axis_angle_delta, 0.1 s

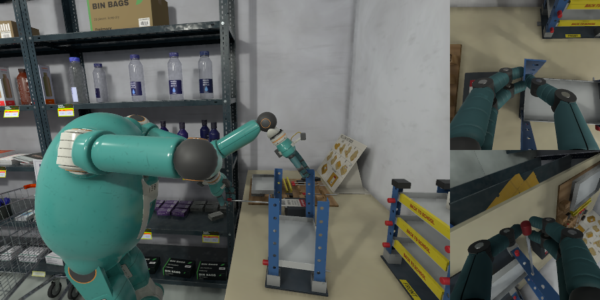R 422 27 142, 39 47 -79, 29 75 60, 7, tips 0 -12 145, 12 14 147, -12 12 146. L 698 -35 256, 57 -16 -80, -28 -96 0, 0, tips 0 5 145, 12 -7 146, -12 -5 145. Base. Camera 362 -884 539, 5 98 -21, 100 -6 -3

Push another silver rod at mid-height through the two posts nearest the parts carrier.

right position: 0.8 -0.3 0.2; rotation: -0.21 -0.97 -0.09 0.1; gripper: 0.0; thumb: 0.0 1.2 -0.5; index: 0.0 -1.4 -0.6; middle: 0.0 -0.6 -0.2
left position: -0.2 0.1 -0.7; rotation: 0.12 0.97 -0.23 0.9; thumb: 0.0 -2.5 -1.6; index: 0.0 2.2 -1.2; middle: 0.0 1.6 -0.8
base: 0.0 0.0 0.0
